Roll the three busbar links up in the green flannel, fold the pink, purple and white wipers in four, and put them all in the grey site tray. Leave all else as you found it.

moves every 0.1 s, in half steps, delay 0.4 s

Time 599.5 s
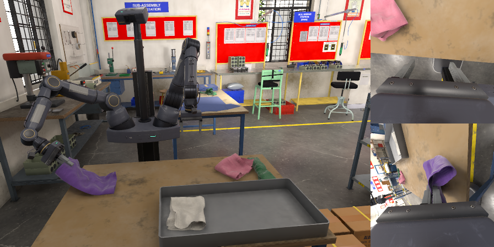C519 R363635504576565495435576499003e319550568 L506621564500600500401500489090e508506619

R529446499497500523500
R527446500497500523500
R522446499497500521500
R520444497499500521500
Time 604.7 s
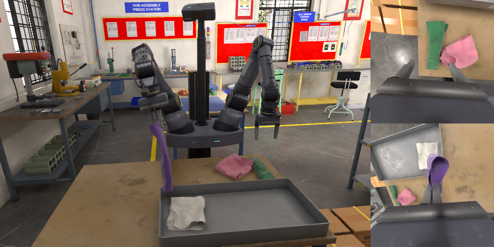C519 R476581477521597490402521496003e446513560 L603621541499600500401499490090e604506596

hold
hold
hold
hold
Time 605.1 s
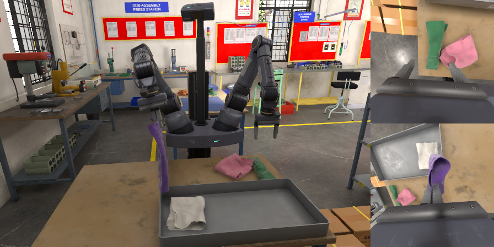C519 R475581477521597489402521496003e447513560 L602621541500600500401500490090e604506596

hold
hold
hold
hold
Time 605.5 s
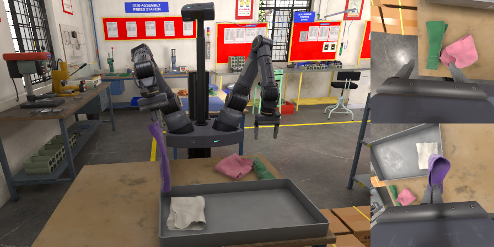C519 R475581477521597490402521496003e447513560 L602621541500600500401500490090e604506595

hold
hold
hold
hold
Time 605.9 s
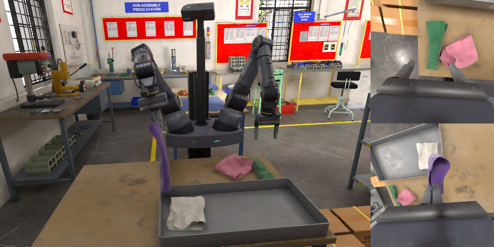C519 R475581477521597490402521496003e447513560 L602621541500600500401500490090e604506595

hold
hold
hold
hold
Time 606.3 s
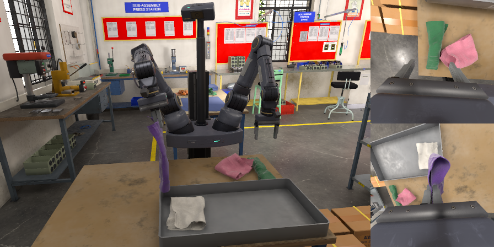C519 R475581477521597490402521496003e447513560 L602621541500600500401500490090e604506595

hold
hold
hold
hold
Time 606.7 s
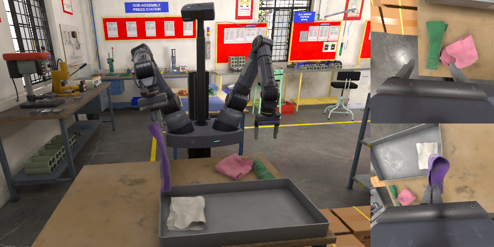C519 R475581477521597490402521496003e447513560 L602621541500600500401500490090e604506595

R505500497
R512500491
R522502482
R531502474
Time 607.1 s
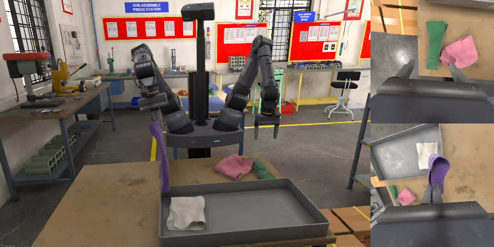C519 R475581477521597490402521496003e447513560 L602621541500600500401500490090e604506595

R541506465499498502500
R544508462
R548508462
R547508464
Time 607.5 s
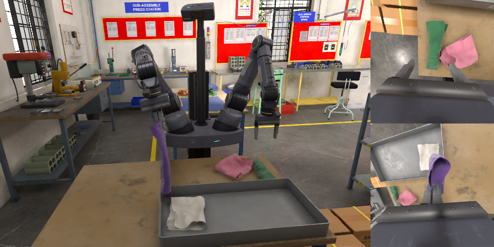C519 R478581475521597490402521496003e448514557 L602621541500600500401500490090e604506595

R546510468
R543512475499500502500
R544516477
R544520477
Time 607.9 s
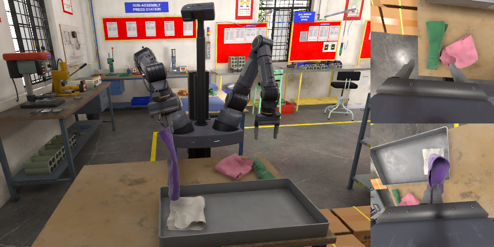C519 R488583466520597490402520495003e452517549 L602621541500600500401500490090e604506595

R544524479
R546526478500500502500
R545528481
R544530485499500502500
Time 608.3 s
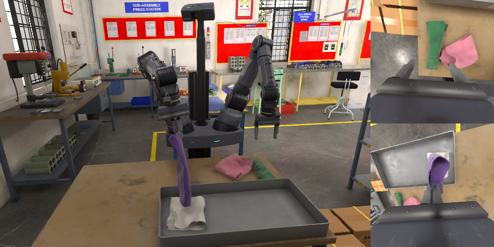C519 R496585461519598489402519495003e458521541 L602621541500600500401500490090e604506596

R539530491
R535528493
R529528499
R521526503
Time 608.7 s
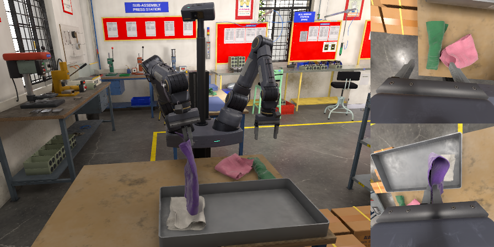C519 R506592456518598490402518495003e464526535 L602621541500600500401500490090e604506596

R517524504
R515522504
R517522504
R520520505
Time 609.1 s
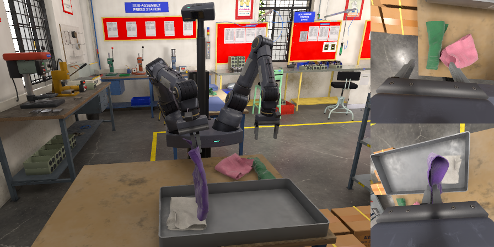C519 R513598455518598489402518495003e469529531 L602621541500600500401500490090e604506596

R526518506
R530514505
R534512506
R536512506
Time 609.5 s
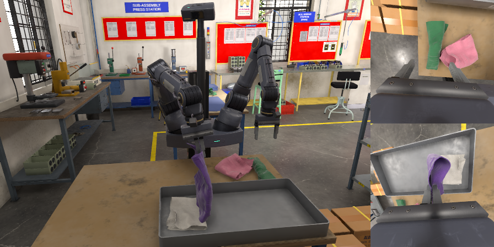C519 R516603455518598489402518495003e471530530 L602621541500600500401500490090e604506596

R537514508
R539516507
R539520507
R541522507
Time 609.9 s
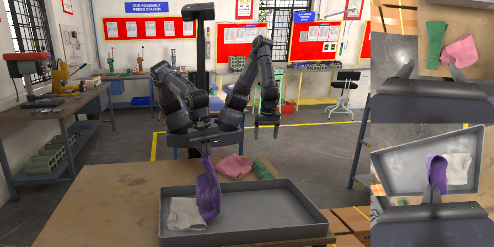C519 R523606456518598489402518495003e474532529 L602621541500600500401500490090e604506596

R541522507
R541522507
R539526507
R541528507
